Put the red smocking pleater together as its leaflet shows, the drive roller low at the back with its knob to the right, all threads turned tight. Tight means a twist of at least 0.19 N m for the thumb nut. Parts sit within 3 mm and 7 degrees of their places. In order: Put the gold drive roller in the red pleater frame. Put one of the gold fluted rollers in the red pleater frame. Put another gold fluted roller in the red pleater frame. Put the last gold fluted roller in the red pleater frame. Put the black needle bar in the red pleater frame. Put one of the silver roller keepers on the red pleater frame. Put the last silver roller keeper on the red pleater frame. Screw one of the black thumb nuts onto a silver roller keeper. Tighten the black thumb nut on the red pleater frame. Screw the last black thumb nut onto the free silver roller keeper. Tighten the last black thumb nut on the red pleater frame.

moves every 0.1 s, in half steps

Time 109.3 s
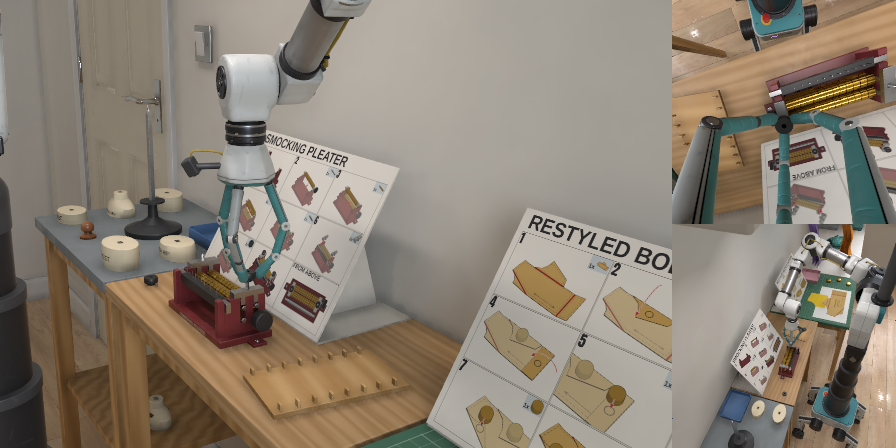C516 R471597517500600500524500597019t500485697i513508698m486509698e505471455

R497504501
R499502502
R497504501
R497508501i467481483
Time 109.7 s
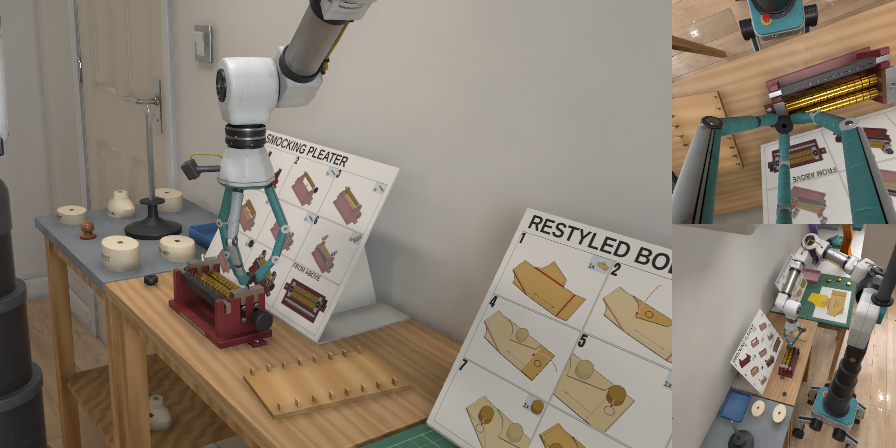C516 R471598517500600500524500597019t500485697i513508698m486509698e505472455

R497508501e502514495
R497508501e505524485
Re505520485
hold
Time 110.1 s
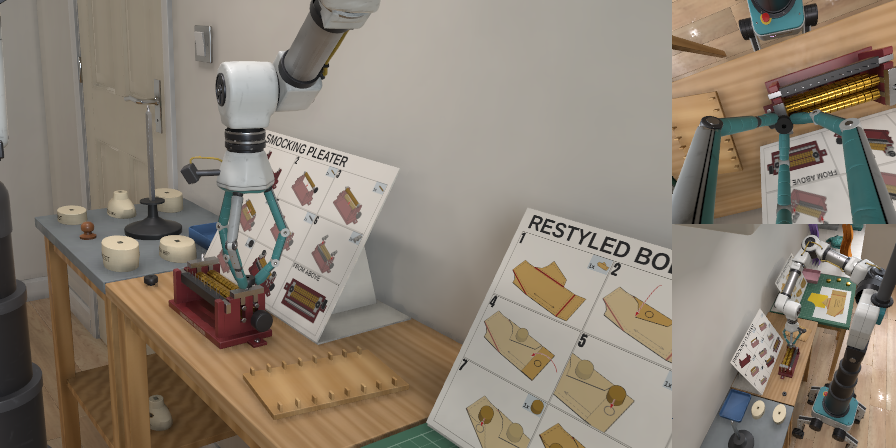C516 R471599517500600500524500597019t500484697i513508698m486509698e506475454

hold
hold
hold
R498500499500548500500
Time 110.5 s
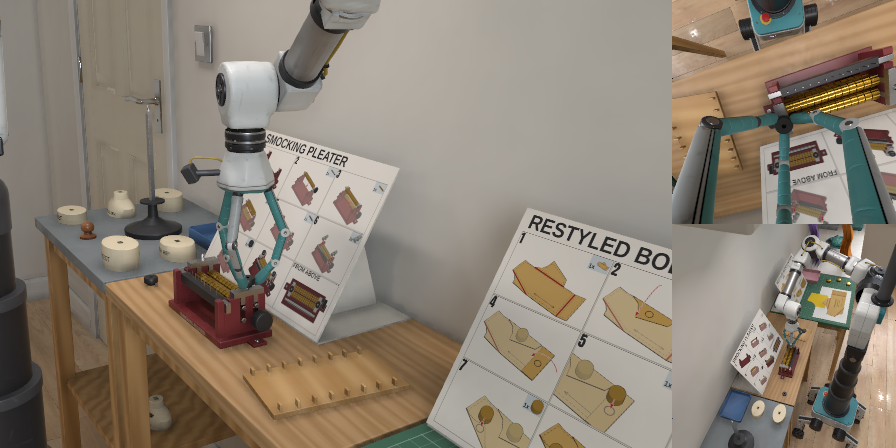C516 R471599517500600500525500597019t500484697i513508698m486509698e506475454

R500500500499594502500e502506492
R500500500499624502500
R500500500500632500500
R498500499500634500500i465483483m531480484
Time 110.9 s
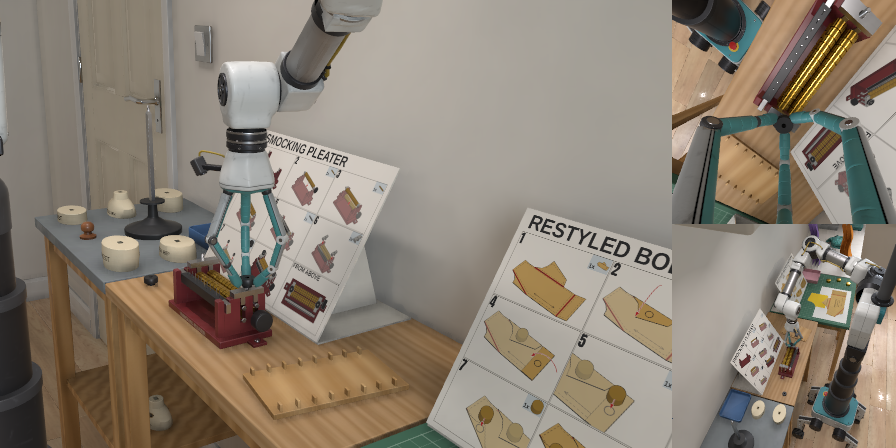C516 R471599517500600500584500554019t500484697i514507698m487509698e506476453

R498500499500634500500e502508492
R498498499500634500500
R498498499500634500500
R498498499500634500500
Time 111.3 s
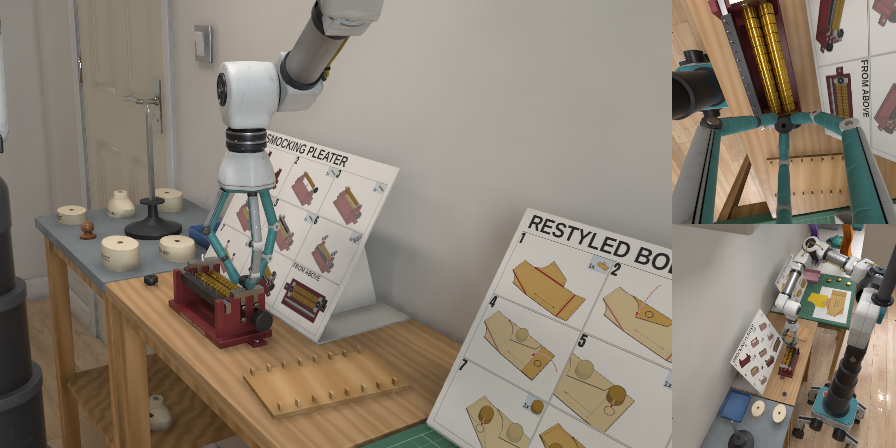C516 R471599517500600501597500474019t500484698i513508698m486508698e507477451

R498498499500634500500e502514492
R497498501500634500500
R497498501500634500500e502510490
R497498501500632500500
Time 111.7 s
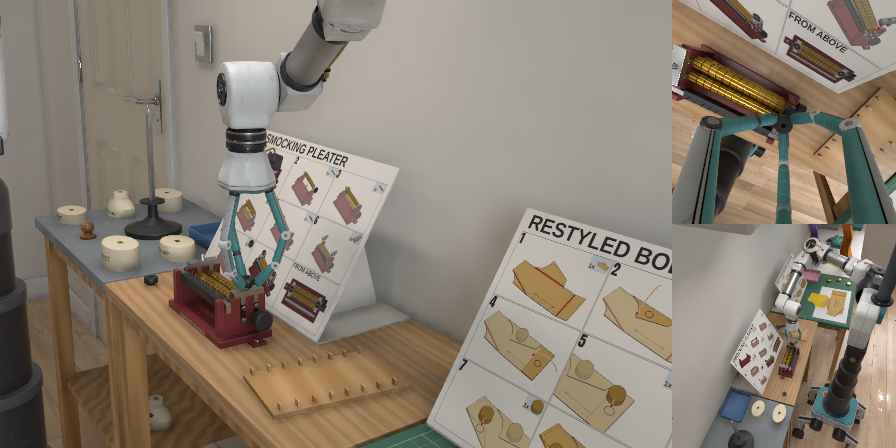C516 R471599517500600501546500411019t500484698i513508698m486508698e507480450

R497498501500632500500e503508488
R497498501500632500500
R497498501500634500500
R497498501500634500500t500522492i467481483m533482483e501518487
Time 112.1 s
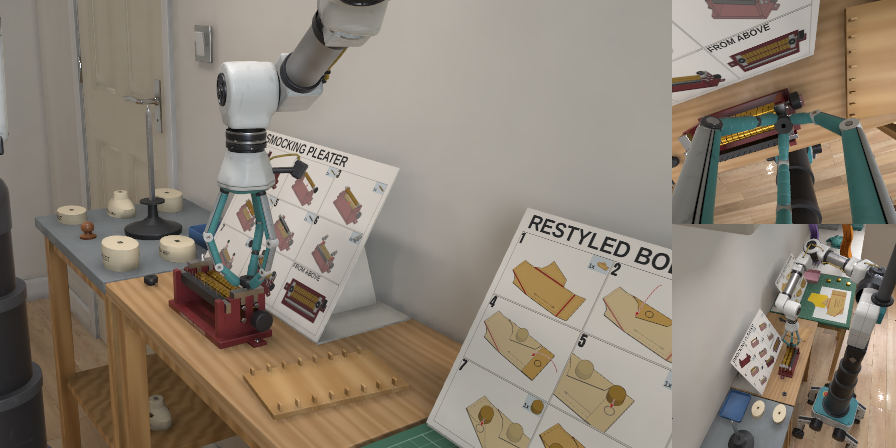C516 R471599517500600500465500406019t500484698i513508698m486508698e507482449

R497498501500634500500
R497498501500634500500e501514487
R497498501500634500500
R497498501500634500500
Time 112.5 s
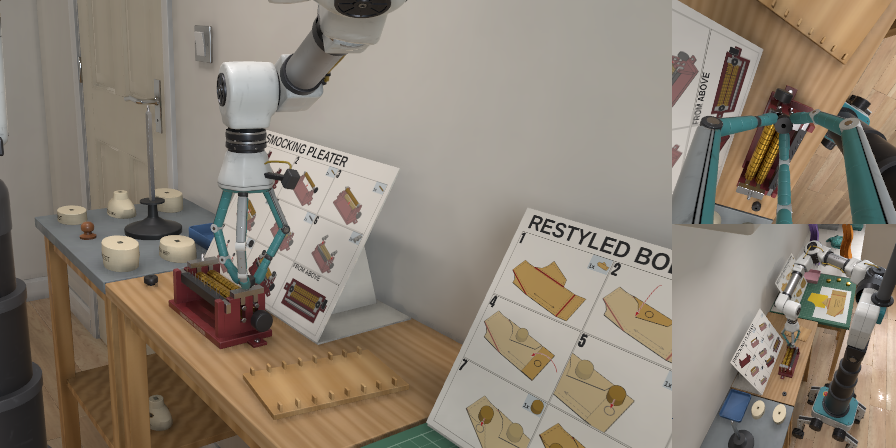C516 R471599516500600500407500463019t500484698i513508698m486508698e507485447

R497498501500632500500e500514491
R497498501500632500500
R497498501500634500500
R499498502500634500500
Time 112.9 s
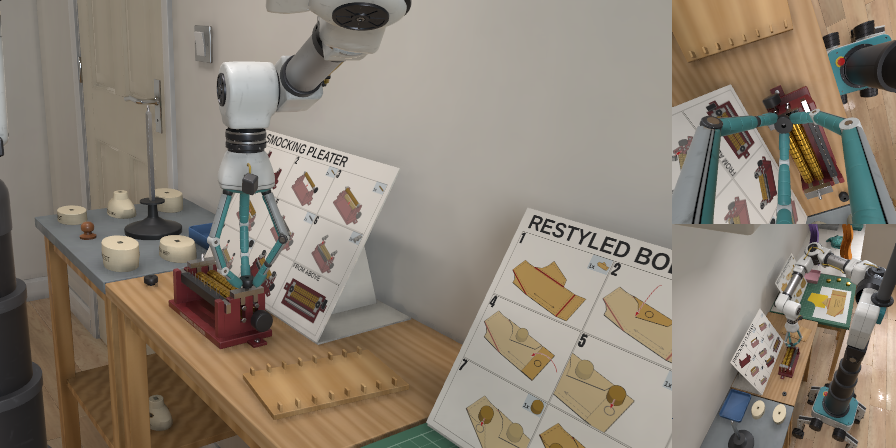C516 R471599517500600500410500544019t500484698i513507698m486508698e507488445

R499498502500626500500e500518487
R497498501500588500500
Ri466482482m531480483
hold
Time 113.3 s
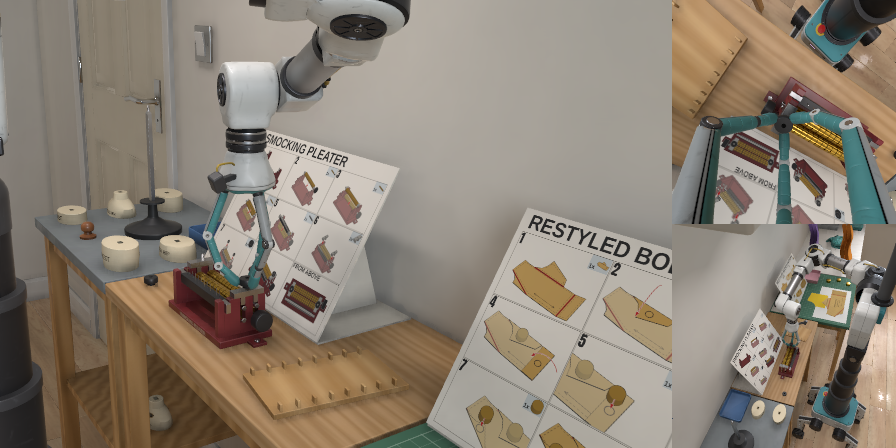C516 R471599517500600500441500581019t500484698i513508698m486508698e507491444

hold
hold
R497498501498496499500t500511497i482491493m517490493
R497498501498490499500t500501500i500500501m501500500
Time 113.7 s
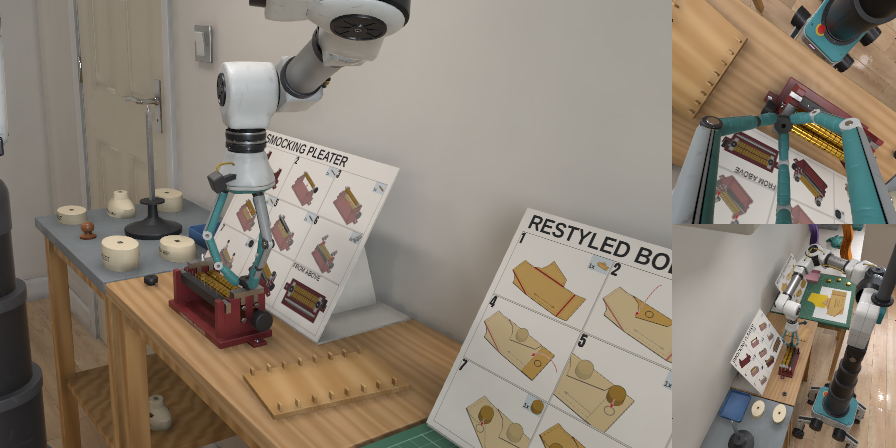C516 R471599517500600500440500580020t500483698i513508698m485508698e507491444

R497498501500482500500t500499500i501500500m500501500
R498498499501472498500t500499500i501500500m499501500
R498498499501452498500t500498499i501500499
R497498501500428500500i501500500m499501500
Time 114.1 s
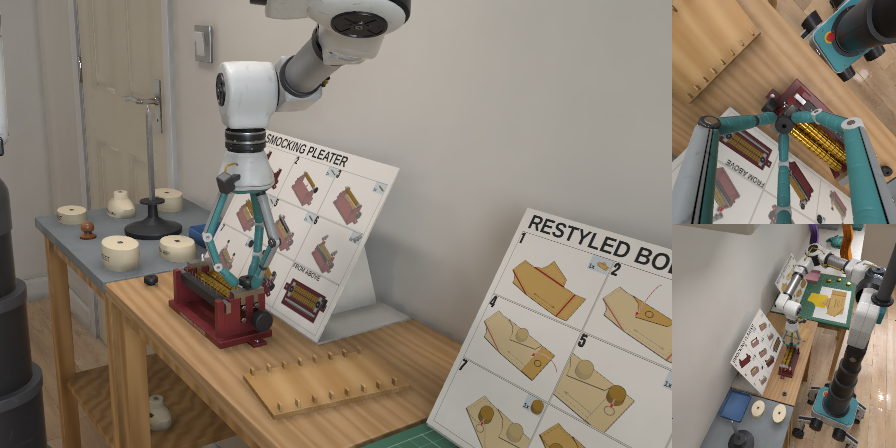C516 R471599516501600500424500565025t500481698i516510698m483509698e507490444

R497500501500402500500t500499500e501484503
R497500501500384500500i501500499
R497498501501372498500i502501500
R497496501501368498500t500498501i503502501m498501501e500480504
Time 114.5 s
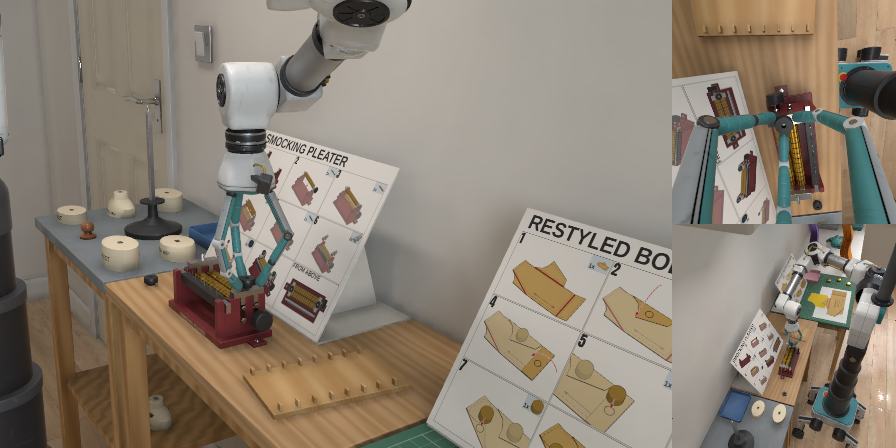C516 R471599517500600501400500498027t500480698i517510698m483510698e507487446

R497496501501368498500
R497498501500368500500t500497501i502501501m498502501
R497498501500368500500m498501500e500482504
R497498501500368500500t500498501
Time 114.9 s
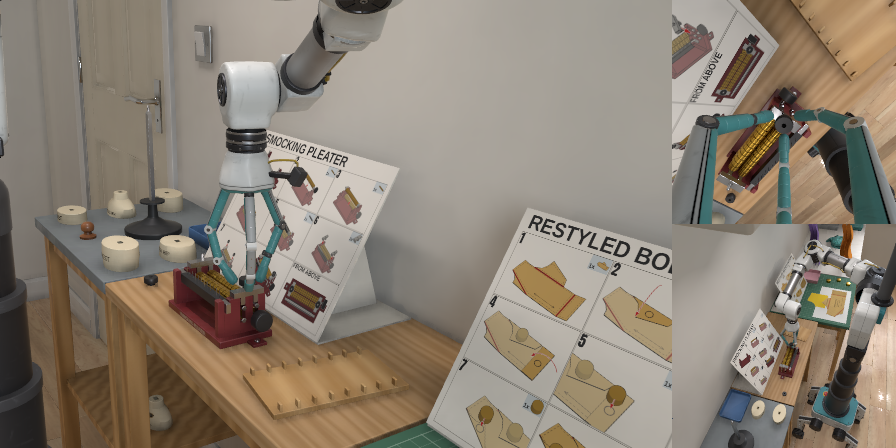C516 R471599516500600501433500425033t500477699i520511699m480511699e507484447

R497498501501366498500i501500500
R497498501501366498500e499488502
R498500499501368498500
R497500501500368500500
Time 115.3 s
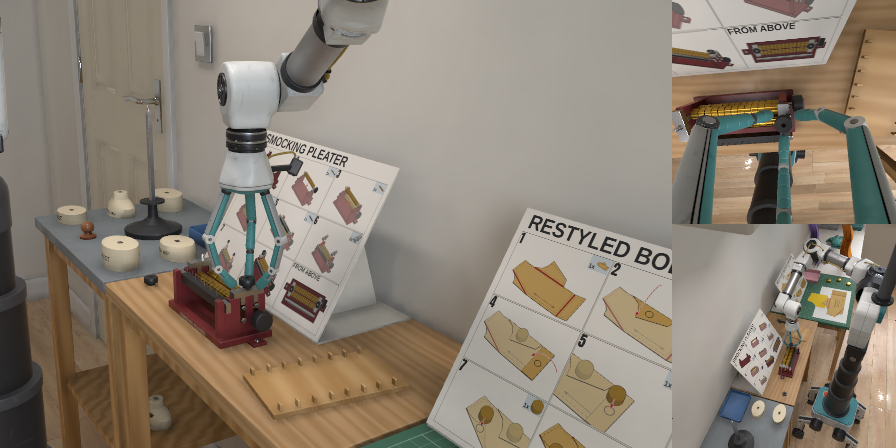C516 R471599517500600501510501401034t500476700i520511699m480511699e507481449

R497500501500368500500e500488504
R497496501500366500500
R497496501501366498500
R497496501501368498500
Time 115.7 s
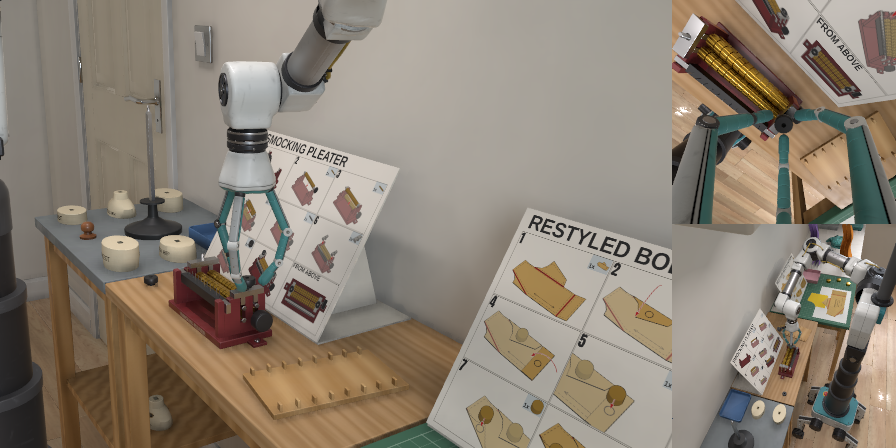C516 R471599517499600501580501441034t500476700i520511699m480511699e507479450

R497498501500368500500
R497498501500368500500
R497498501500368500500e498484508
R497498501500368500500
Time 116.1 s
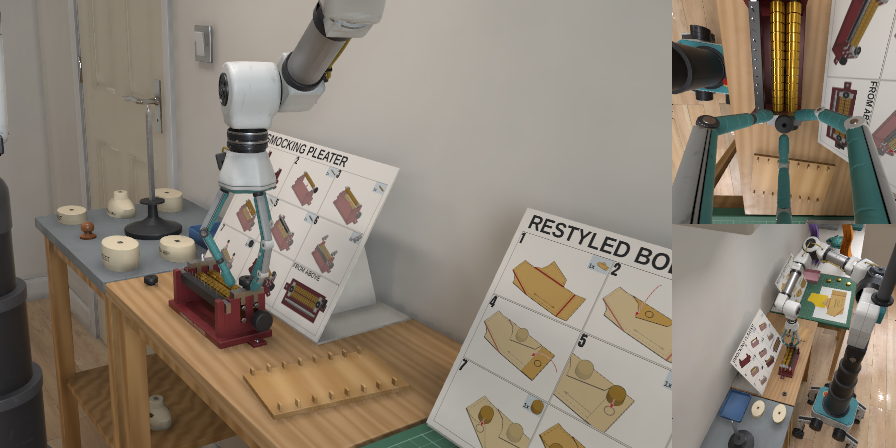C516 R471599517499600500598501519034t500476700i520511699m480511699e507478451

R497498501501366498500
R497500501500366500500
R497498501500366500500
R497498501500368500500
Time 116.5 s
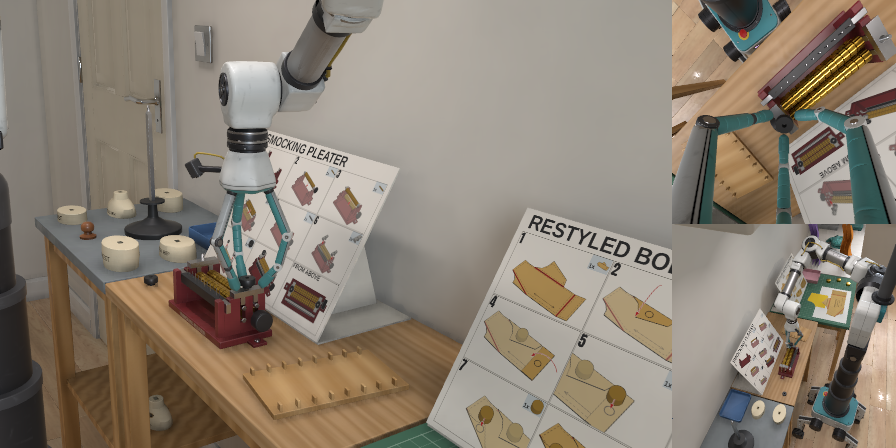C516 R471599517499600500552501585034t500476700i520511699m480511699e506476453

R497498501501368498500e498488504
R497498501501376498500
R497498501500414500500
R497496501500456500500
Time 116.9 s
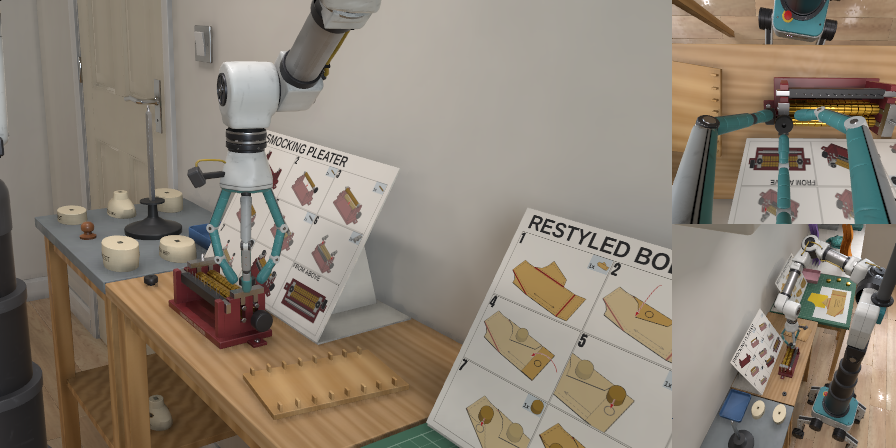C516 R471599517500600500488500599034t500476700i520511699m480511699e506475454

hold
hold
hold
R497498501500506500500t500503500i497499500m502499500
R497498501500512500500t500506500i496498500m504498500
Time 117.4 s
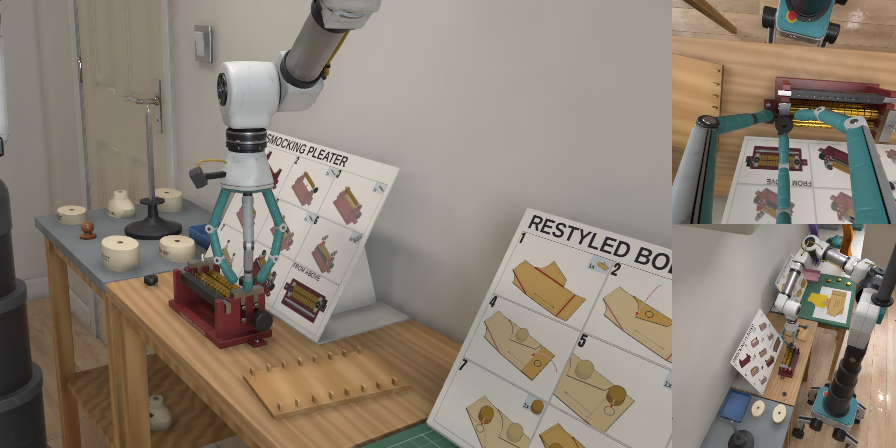C516 R471599517500600500486500599033t500477700i520511699m480511699e506474454

R497498501500520500500i496498500
R497498501498528499500t500506500i496497500m504498500
R497498501498548499500i496498500m504498500
R497498501500570500500t500501499i499500499m500500501e501502494
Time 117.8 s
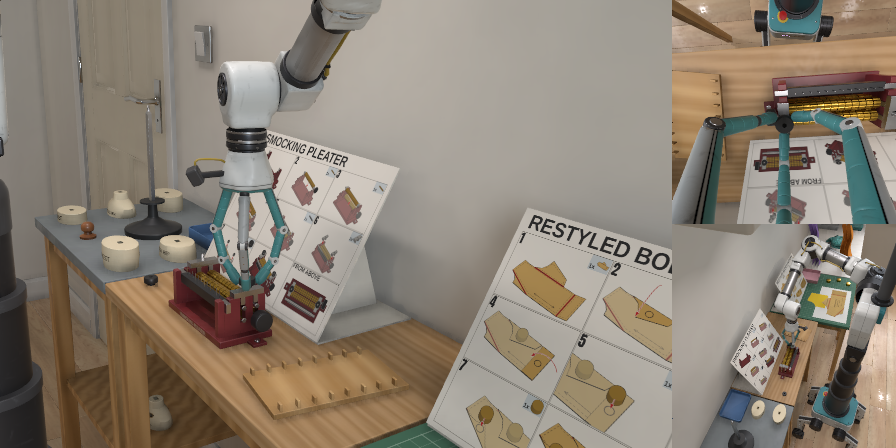C516 R471599516500600499504501600023t500483700i516509700m484510699e506475454

R497498501500598500500t500511496i487493495m511493496
R497498501500618500500t500520492i476487490m522486490
R497498501500628500500t500522492i472485488m526484488
R499498502500632500500e501508494
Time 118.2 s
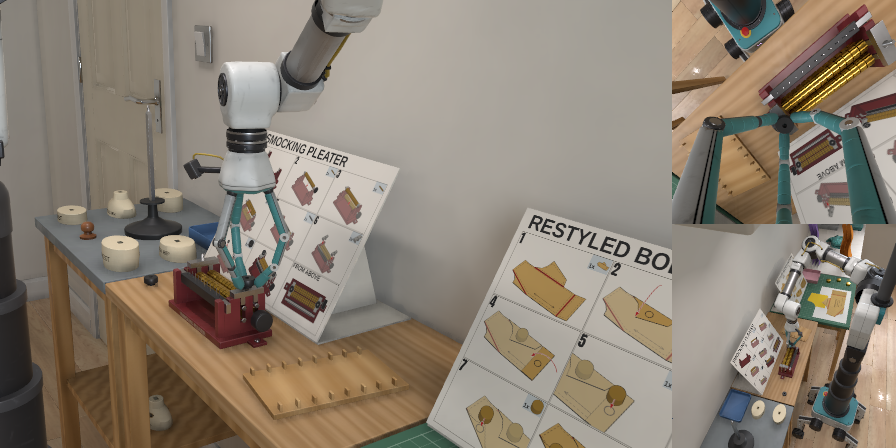C516 R471599516499600500565501576020t500485699i515508699m486509699e506476453

R499498502500632500500
R499498502498632499500
R499498502498634499500
R499498502500634500500e502510492
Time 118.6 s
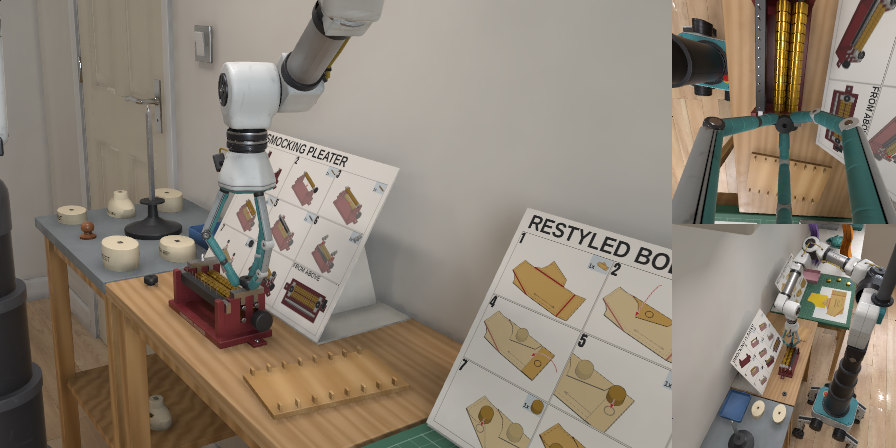C516 R471599517499600499600501503019t500485699i515508699m486509699e507478452

R499498502501634498500
R500498500501632498500
R498498499500632500500e503512488
R498498499500634500500t500520493i474487489m524485489
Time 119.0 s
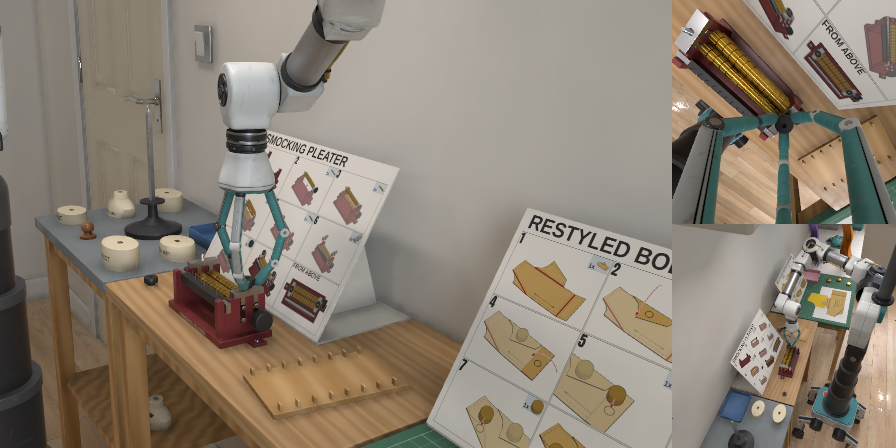C516 R471599517499600500570501428019t500485699i514508699m486508699e507480450

R498498499498634499500
R498498499498634499500e503508488
R498498499500632500500
R498498499500632500500
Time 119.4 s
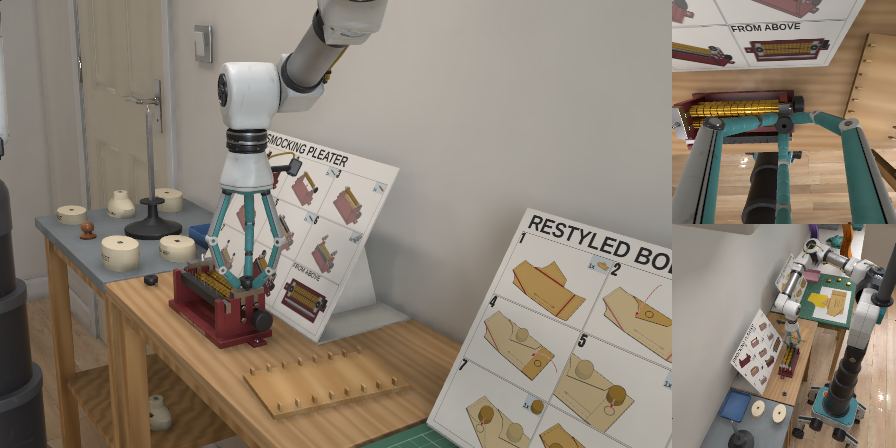C516 R471599517500600500494500400019t500485699i513509699m485507699e507481449

R498498499500634500500i476485489m526487489e501514487
R497498501500634500500
R496498500498634499500
R496498500500632500500e501516489
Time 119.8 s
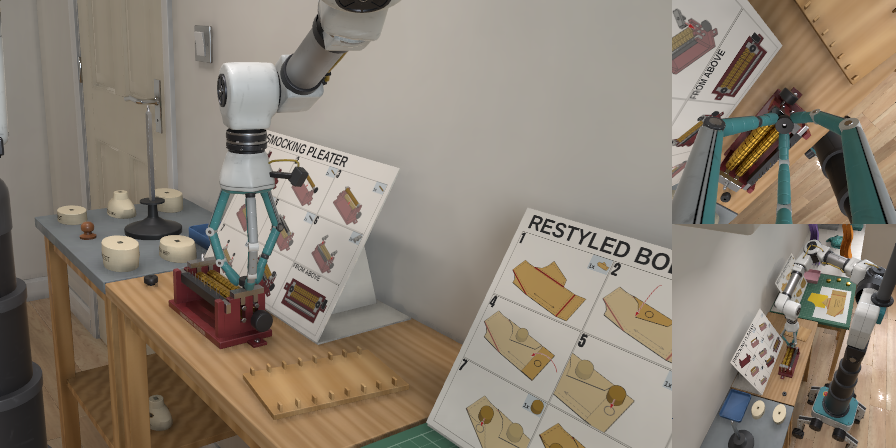C516 R471599517500600500422500437019t500485699i514508699m486509699e507484447

R497498501500632500500
R497498501500632500500e501514487
R497498501499634502500t500516495i479489492m521488491
R497498501500634500500t500518494i476487490m523486490e501514489
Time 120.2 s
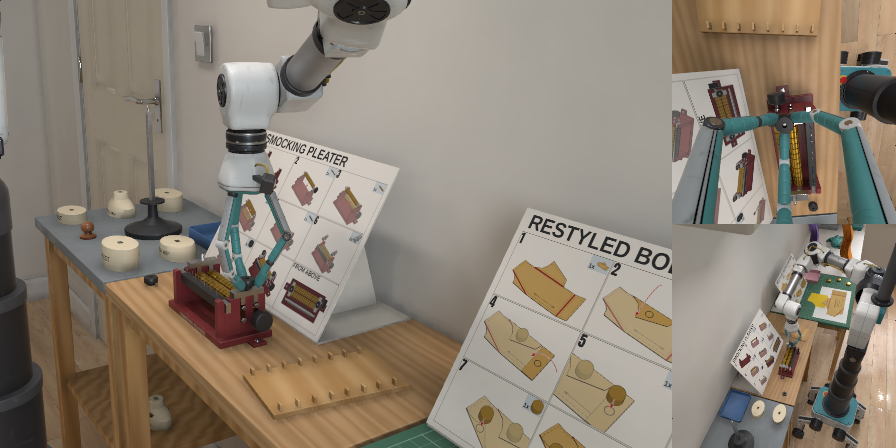C516 R471599517500600500401500515020t500485699i515508699m486509699e507487446

R497498501500634500500t500519493i474487489m524485489
R497498501500626500500i475486489
R497498501500588500500
hold
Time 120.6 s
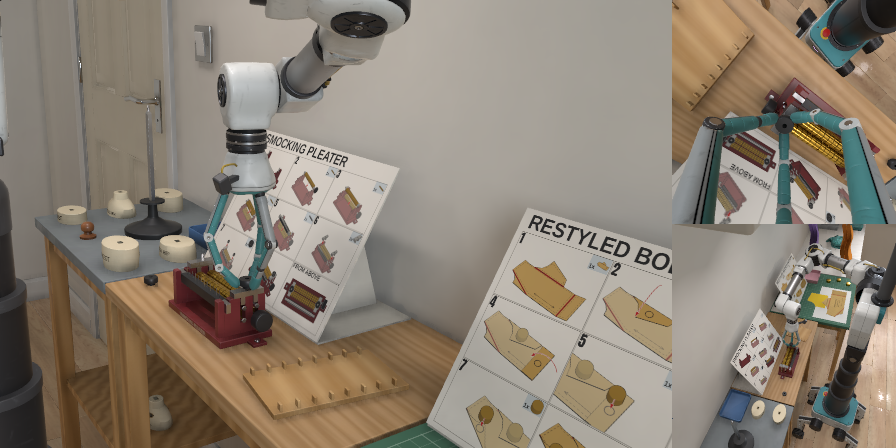C516 R471599516500600500438500578019t500485699i514508699m486508699e507491444

hold
Ri474486488m525485488
hold
Rt500515495i480489492m519489492
R497498501500496500500t500505499i493496498m507496498
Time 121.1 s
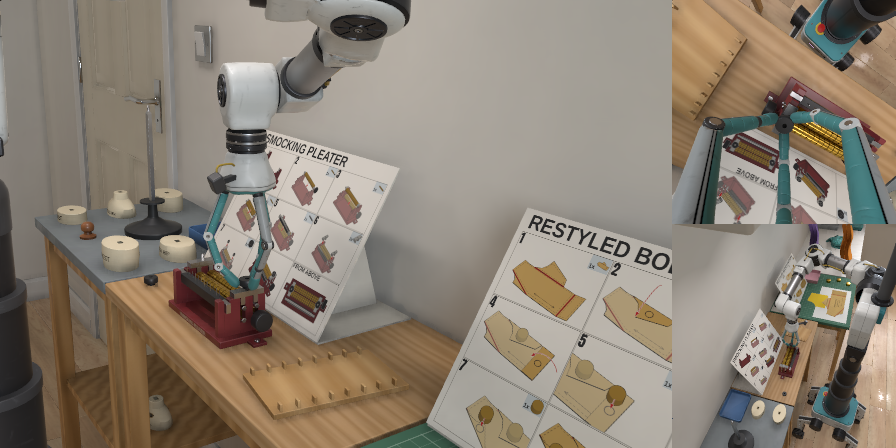C516 R471599517500600500442500581020t500485699i514508699m486508699e507491444

R497498501500490500500t500499500i501500500m499500500
R497498501500482500500t500499500i501501500m499501500e500492500
R497498501500472500500t500499500i501501500m499501500
R497498501500452500500t500498500i502501500m499501500
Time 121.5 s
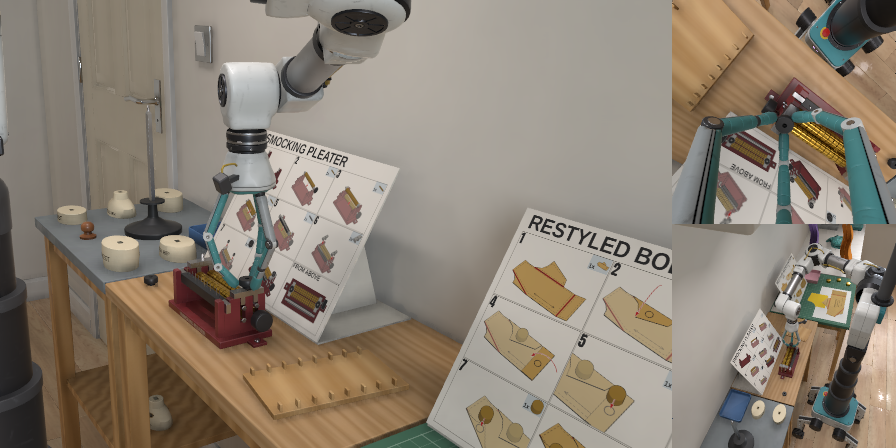C516 R471599517500600500432500573025t500482699i516510699m484509699e507490445

R497500501500428500500t500495500i504502500m497502500
R497498501500402500500t500495500m496502500e499488506
R496498500500384500500m497502500
R497498501501372498500
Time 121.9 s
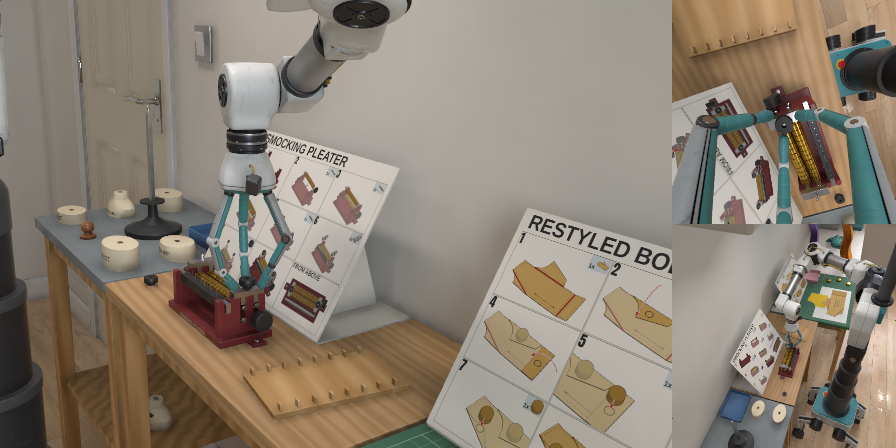C516 R471599517500600500402500520034t500477699i520512699m480512699e507488446

R497498501501368498500t500499500e499482506
R497498501501368498500
R497498501500368500500
R497498501500366500500e498486508
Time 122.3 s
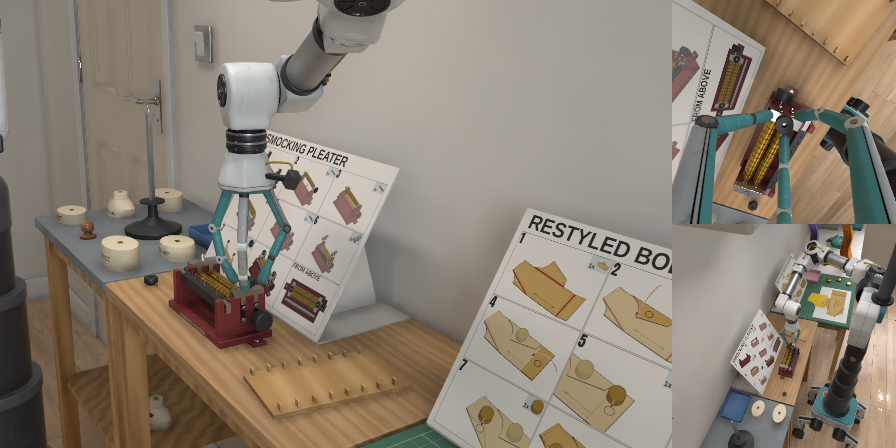C516 R471599517500600500419500441035t500476699i520512699m480512699e507485447

R498498499500366500500
R497498501501366498500
R497496501501368498500e499482506
R497498501500368500500
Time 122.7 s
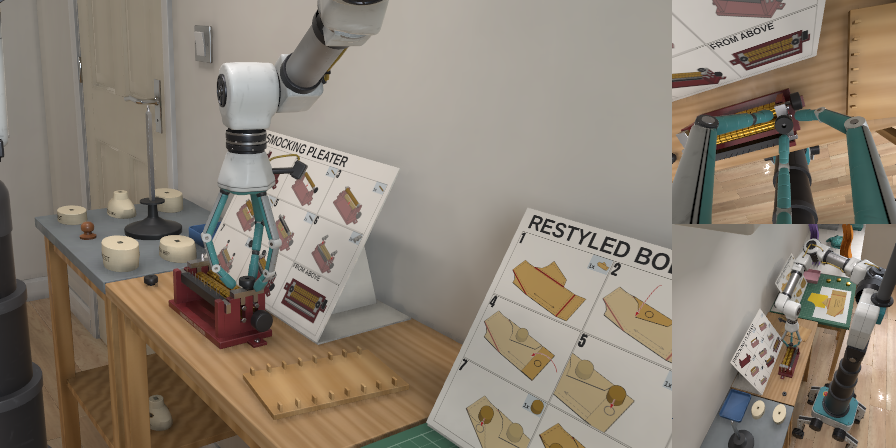C516 R471599517500600500489500401035t500476699i520512699m480512699e507482449

R497498501500368500500
R497498501500366500500e499488506
R498498499500366500500
R497498501500366500500
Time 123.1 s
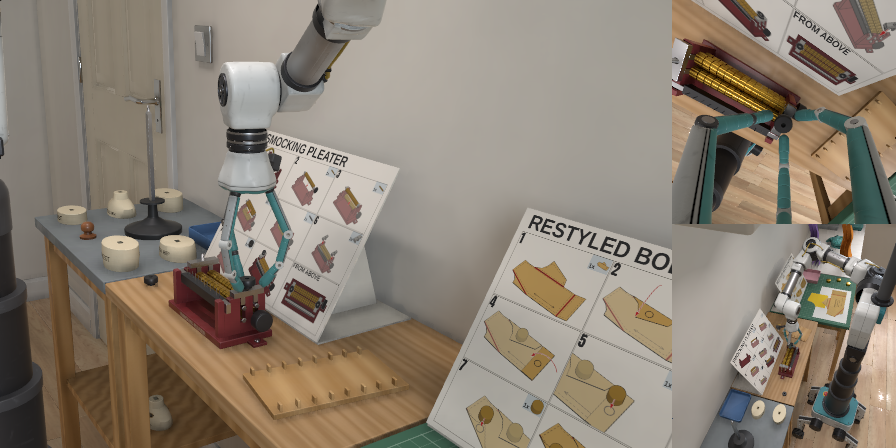C516 R471599517500600500566500425035t500476699i520512699m480512699e507479451

R497500501500368500500
R497498501500368500500
R497498501500368500500e498486505
R496498500500366500500
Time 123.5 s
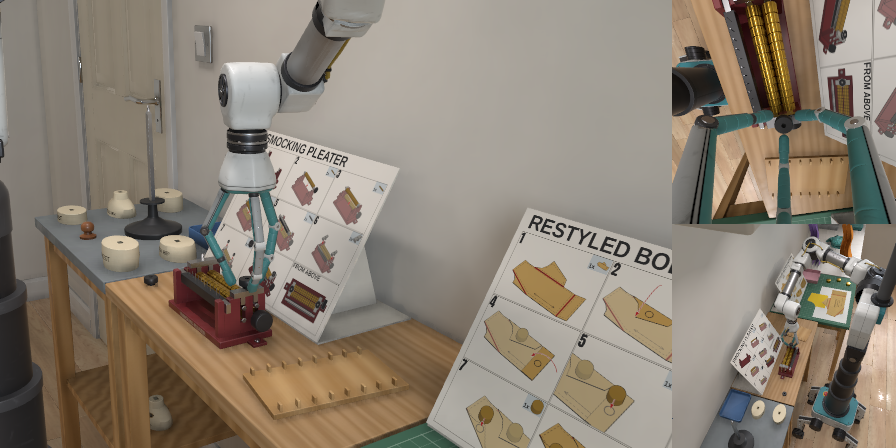C516 R471600517500600500600500498035t500476699i520512699m480512699e507478452

R497498501500366500500
R497496501500368500500e501490503
R497498501500368500500
R497498501500368500500
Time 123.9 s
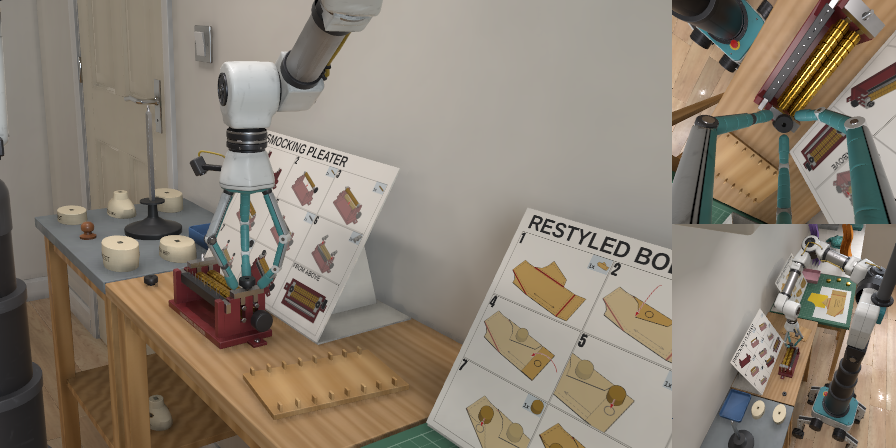C516 R471599517500600500569500572035t500476699i520512699m480512699e506476453

R497500501500366500500e499494502
R498498499500366500500
R497498501500374500500
R497498501500414500500
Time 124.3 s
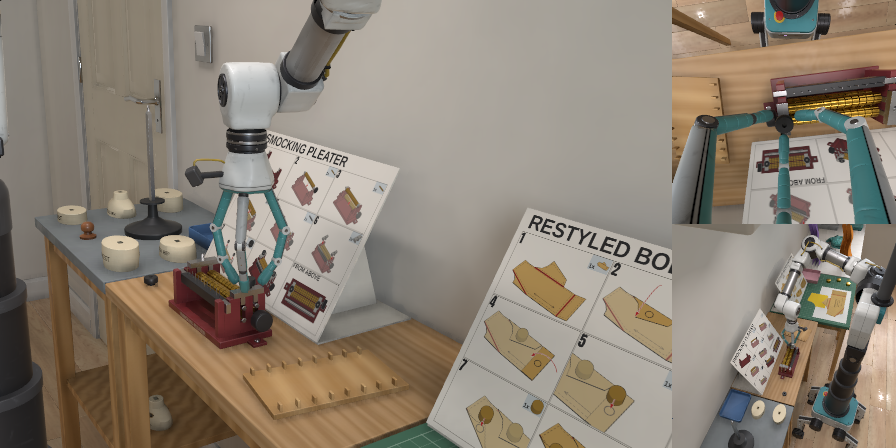C516 R471599517500600500496500600035t500476699i520512699m480512699e506475454

R497498501500458500500
hold
hold
hold
R497498501500504500500t500502500i498498500m502499500
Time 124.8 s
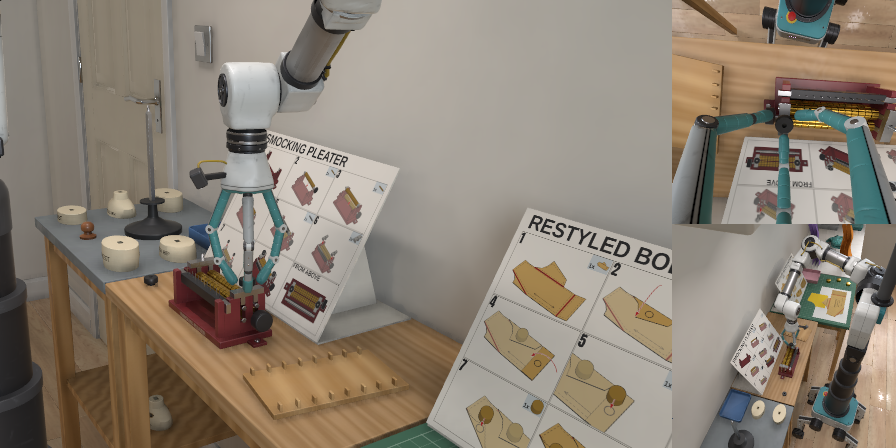C516 R471599517500600500486500599035t500476699i520512699m480512699e506475454

R497498501500510500500t500504500i496497500m504498500
R497498501500518500500t500504500m504498500
R497498501501528498500t500504500i496498500m504498500e499494502
R497498501501548498500t500504500i496498500m504498500
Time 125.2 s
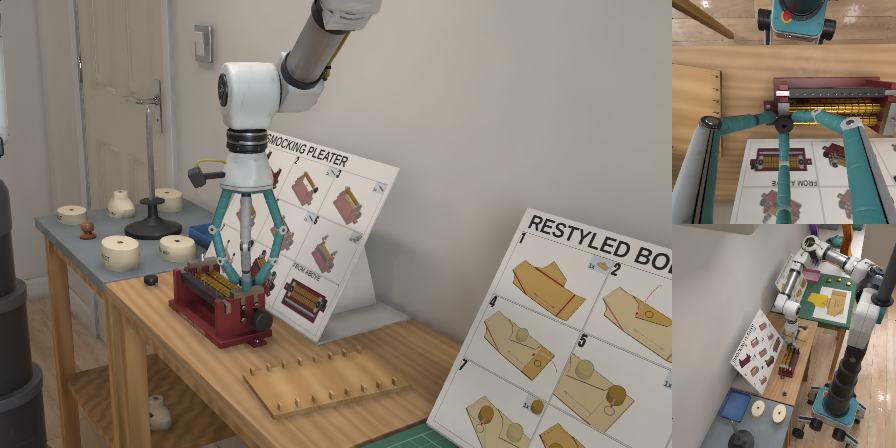C516 R471599517500600500496500600025t500481699i516509700m484510699e506475454

R497498501500572500500t500504500i499500500m503498500
R497500501500598500500t500506498i491496497m508495497
R497500501498616499500t500513495i480490492m518488492
R497498501498628499500t500516494i476488490m521486491e501508494
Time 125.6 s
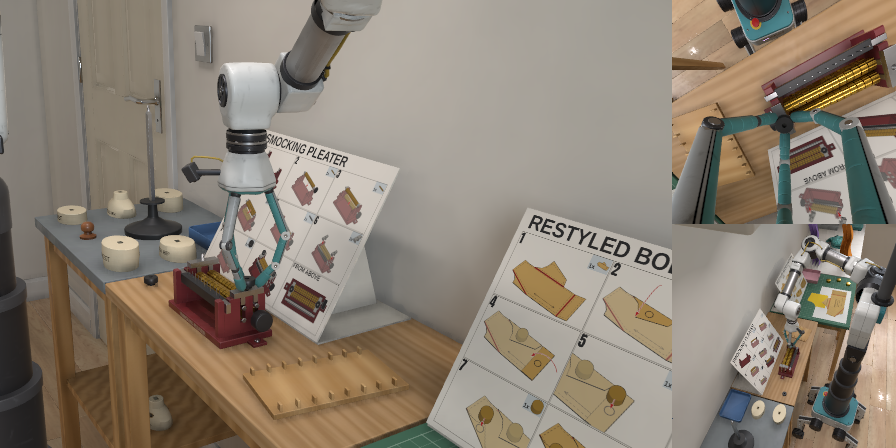C516 R471599517500600500548500588021t500484699i515508699m486509699e506476454

R497498501498632499500i478489491m519487492
R497498501500634500500t500517494i476488490m521485490
R497496501500634500500t500519493i472486488m525483488e502508492
R497498501500632500500t500517494i475488490m522485490
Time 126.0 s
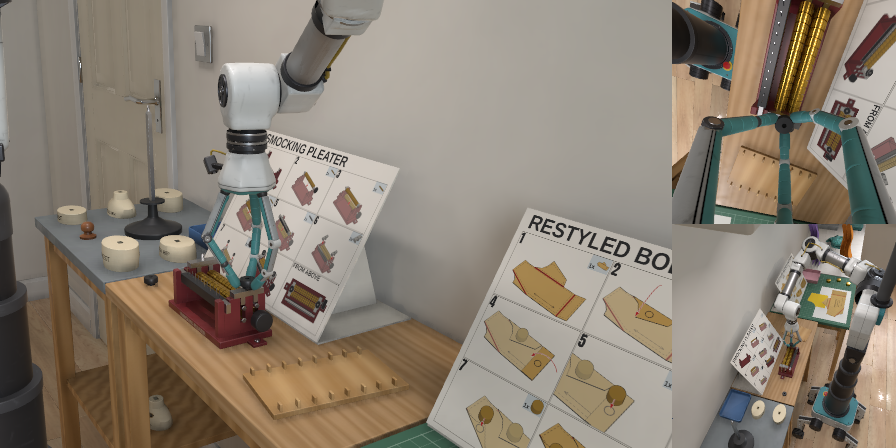C516 R471600517499600499597501524019t500484698i515507699m487509699e506477453

R497498501498632499500t500519492i472486487m525483488
R497498501498632499500t500522491i469484485m528482486e502510492
R497496501499634497500t500515495i477488490m520486491
R497496501501634498500t500519493i472486487m525483488
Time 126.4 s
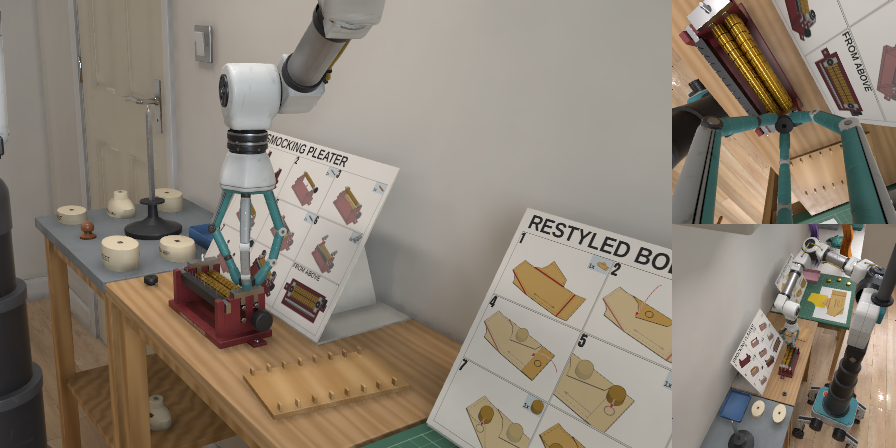C516 R471600517499600499583500445019t500484698i514507699m487509699e506478452

R497496501501634498500t500522491i468484485m529481485e502510486
R498496499500634500500t500525490i465482483m532479483
R497496501500632500500e502506490
R497496501500632500500t500522492i469484485m528481486
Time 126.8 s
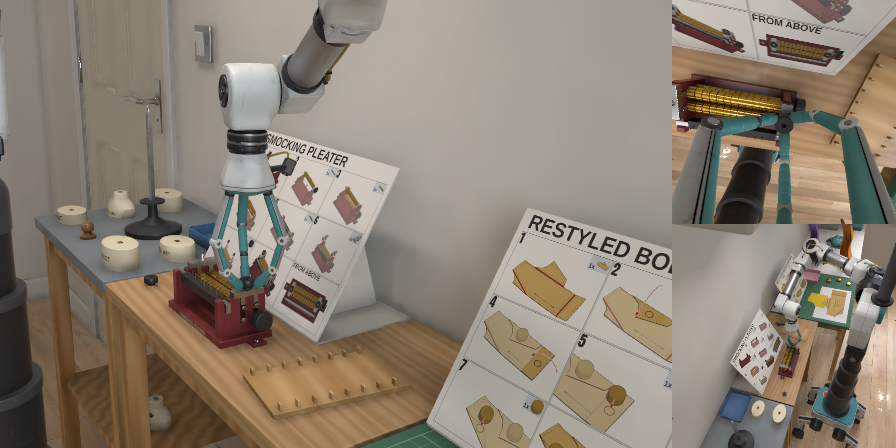C516 R471600517499600500515500401019t500484698i514507699m487509699e507480450

R497496501498632499500t500523491i467483484m530480484
R497496501498634499500t500516495i475488490m522484490
R497496501498634499500t500519493i471486487m525482487e502514486
R497496501500634500500t500522492i468484485m529481485e501508489
